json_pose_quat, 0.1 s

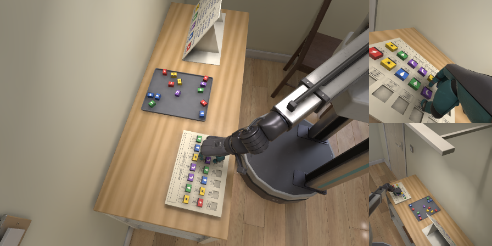R 495 460 39, 3 1 -100, 100 9 3, 16, tips 15 22 122, 16 73 122, 7 33 79, -8 30 74, -18 31 63. Base. Camera 496 779 855, 14 -47 -87, -95 -31 1
{"arm": {"position": [0.495, 0.460, 0.039], "rotation": [0.009, 0.674, 0.739, 0.012], "gripper": 0.016, "thumb": [0.015, 0.022, 0.122], "index": [0.016, 0.073, 0.122], "middle": [0.007, 0.033, 0.079], "ring": [-0.008, 0.030, 0.074], "little": [-0.018, 0.031, 0.063]}, "base": [0.000, 0.000, 0.000]}

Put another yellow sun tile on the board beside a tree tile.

{"arm": {"position": [0.495, 0.460, 0.050], "gripper": 0.017, "index": [0.015, 0.073, 0.122], "middle": [0.007, 0.035, 0.084], "ring": [-0.009, 0.031, 0.077], "little": [-0.018, 0.033, 0.070]}}
